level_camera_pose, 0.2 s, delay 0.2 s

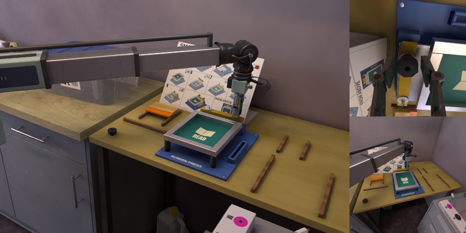R 255 548 1146, 0 100 0, -38 0 -92, 43. Base. Camera 644, 2 45 89, 100 -4 0
R564637537500600500462500408043 B500500500

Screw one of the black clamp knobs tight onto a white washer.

R564637537500600500462500407000
